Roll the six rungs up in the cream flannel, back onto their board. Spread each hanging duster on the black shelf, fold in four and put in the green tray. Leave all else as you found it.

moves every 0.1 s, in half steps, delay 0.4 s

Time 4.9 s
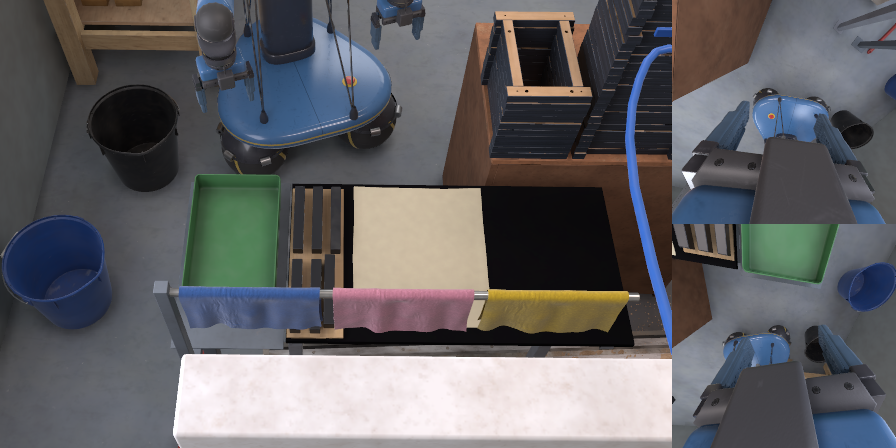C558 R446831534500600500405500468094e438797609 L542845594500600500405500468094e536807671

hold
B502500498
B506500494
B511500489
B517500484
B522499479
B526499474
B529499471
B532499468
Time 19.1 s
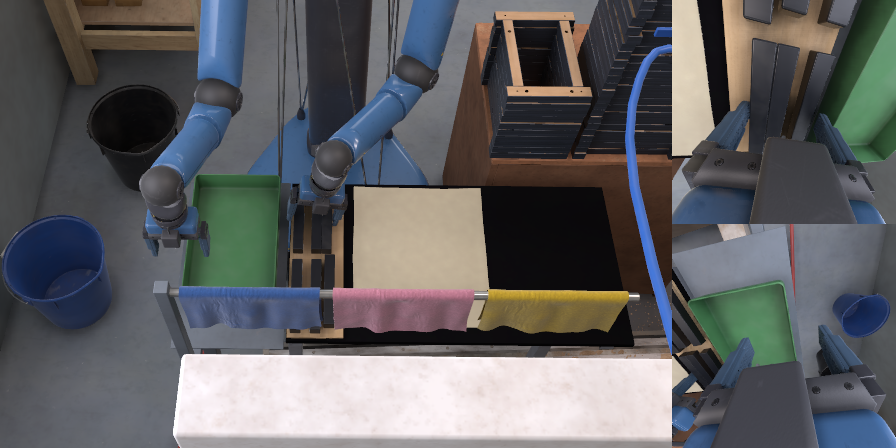C558 R426852452500600500400500501094e443819526 L492880489481598500402481501094e550828554

R501498501
L500500500500500497500
hold
hold
L500500500500500500460
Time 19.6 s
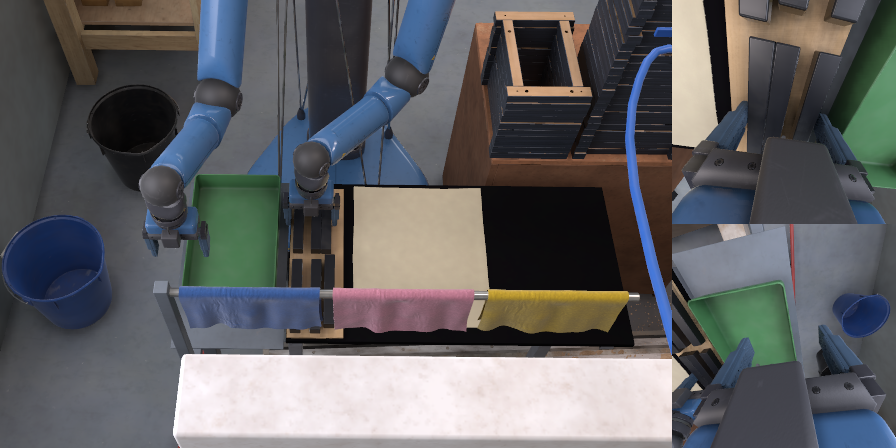C558 R426852452500600500400500501094e443819526 L492883490500600500400500501094e545827550

L500500500500500500460
L500498500500500500460
hold
L500500500500500500467
L500500500
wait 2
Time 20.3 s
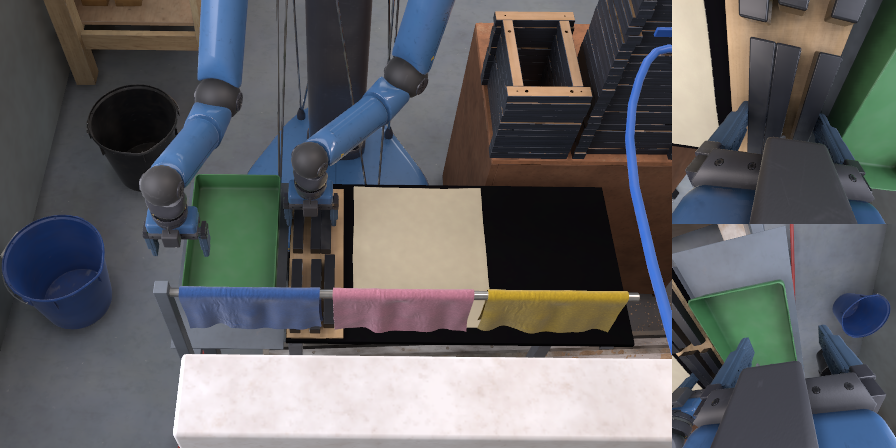C558 R426852452500600500400500501094e443819526 L492883490500600500400500501090e544827550

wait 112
L500494500
L501488499500502500500
L504480499499504501500
L504474499500504500500
L506472500500506500500
L506472497500508500500
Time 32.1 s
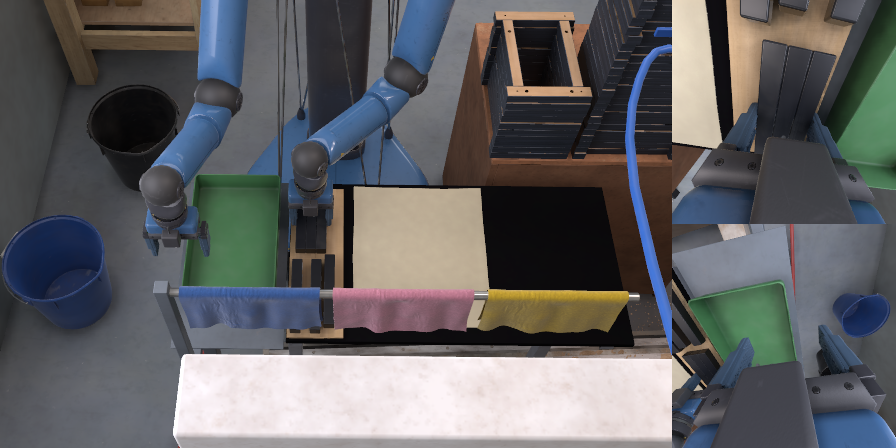C558 R426852452500600500400500501094e443819526 L492882490501600500400501501068e544827550

L511478497500512500500
L518482496500516500500
L530484497500524500500
L540488495500532500500
L547492494500536500500
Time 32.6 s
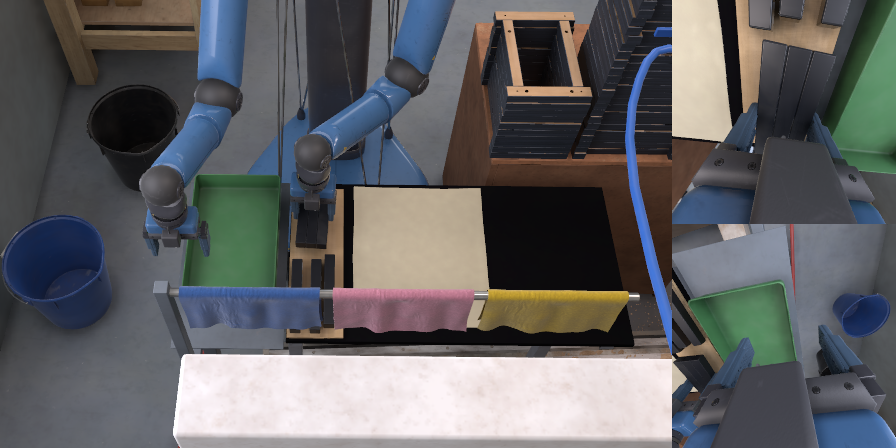C558 R426852452500600500400500501094e443819526 L493875489500600500400500508068e545827550

L548494493500536500500
L551498493500534500500
L554500493500532497500
L558500492499534499500
L561500492500534500500
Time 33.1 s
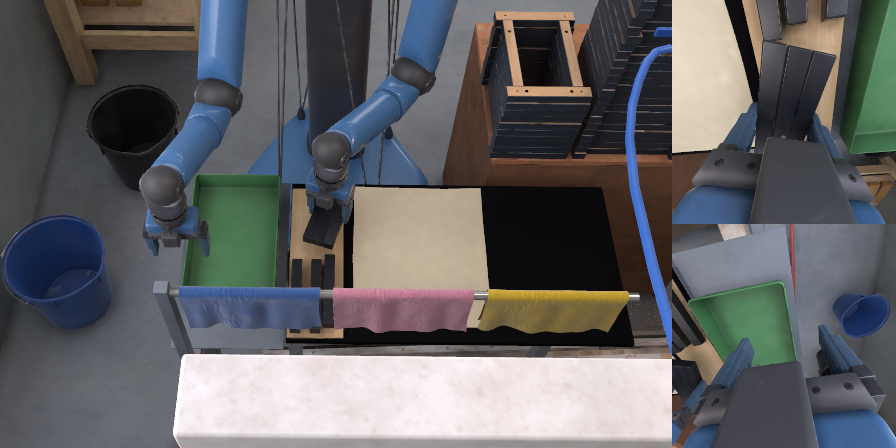C558 R426852452500600500400500501094e443819526 L503872488499600500406499535068e548828551

L563500490500534500500
L563500490500534500500
L563502490499532499500
L561502492499532499500
L558502492501534499500
